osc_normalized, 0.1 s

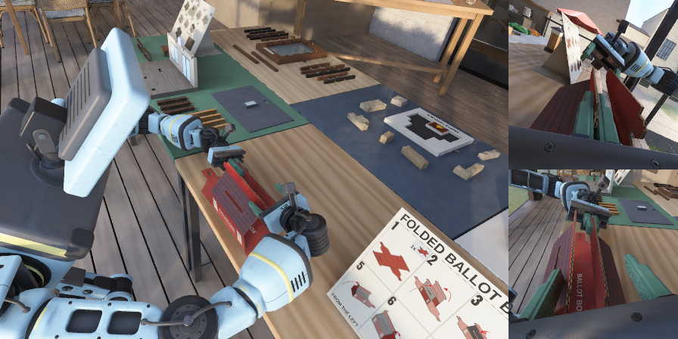R 617 29 966, -28 90 -32, 87 38 31, 79. L 570 162 944, 41 -91 8, -90 -39 22, 3. Base. Camera 439 -575 1587, 17 75 -64, 98 -16 8

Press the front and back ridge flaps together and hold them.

[-0.011, -0.005, -0.023, -0.040, 0.094, -0.006, -0.14, -0.007, -0.002, 0.012, 0.033, -0.084, 0.000, 0.99, 0.000, 0.000, 0.000]
